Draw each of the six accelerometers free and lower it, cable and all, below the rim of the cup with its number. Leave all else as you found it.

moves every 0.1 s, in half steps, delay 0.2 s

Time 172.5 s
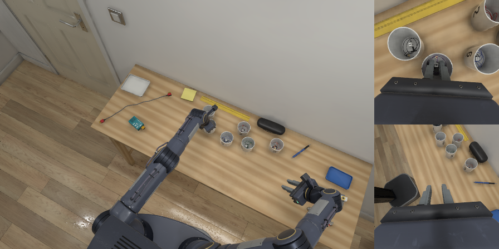C565 R596817324458579545573500568026e568729256 L521869420530593521556500417016e468786343

hold
hold
L492476495
L489452493
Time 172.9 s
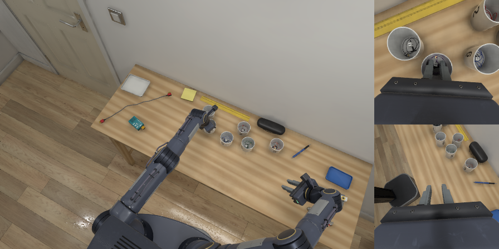C565 R596817324458579545573500568026e568729256 L521869420531593521556500417016e468786343

L486426490
L483416487499500498534
L476410484502500496500e495414477
L467414478504500495500e488406470
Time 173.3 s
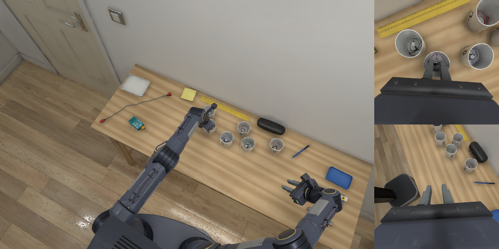C565 R596817324458579545573500568026e568729256 L519860419531593521556500417016e468776341

L453420470506500491500e473396467
L441426461508500486500
L435432456509500485500
L438436456510500486500
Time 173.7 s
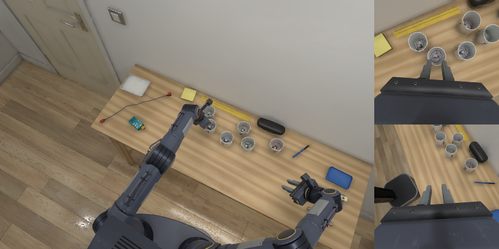C565 R596817324458579545573500568026e568729256 L511840414536590525556500417040e461748333

L441442459509500488500
L449448463505500490500
L457458472504500491500
L469470479503500493500
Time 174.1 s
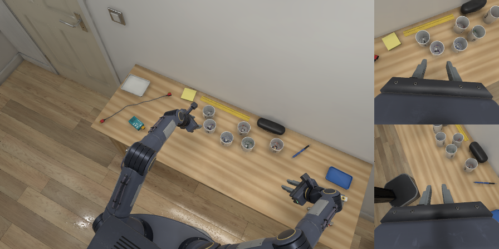C565 R596817324458579545573500568026e568729256 L500828406544584531556501417050e449733328

L481484488502502496500
hold
L499498498500500500500
hold
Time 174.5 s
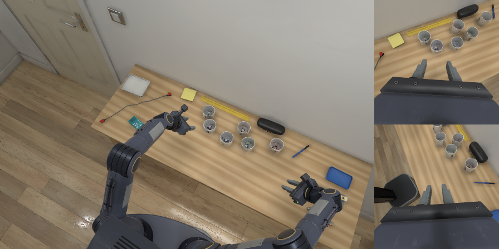C565 R596817324458579545573500568026e568729256 L493821401549581533555500417050e439726325

hold
hold
hold
hold
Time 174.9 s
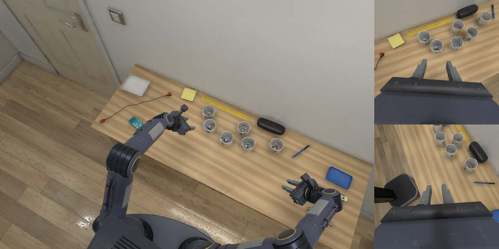C565 R596817324458579545573500568026e568729256 L493821401549581533556500417050e439726325

hold
hold
hold
hold
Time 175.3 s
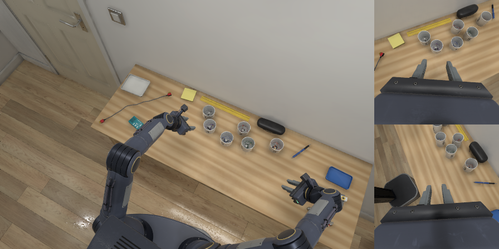C565 R596817324458579545573500568026e568729256 L493821401549581533556500417050e439726325

hold
hold
